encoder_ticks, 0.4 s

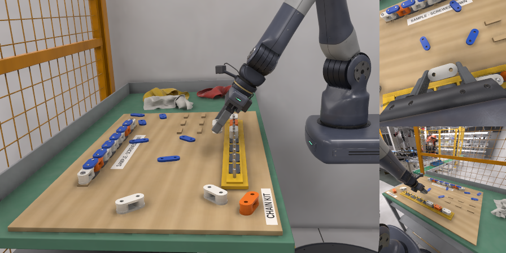R joints -33 26 115 -66 20 91, 461 178 99, 58 0 -82, 1 -100 1, 65. Torso joints 505. Base. Camera 398 1256 422, 13 -95 -29, -99 -12 -5
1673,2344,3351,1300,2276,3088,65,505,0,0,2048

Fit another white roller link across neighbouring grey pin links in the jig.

1536,2349,3373,1274,2342,3241,55,505,0,0,2048
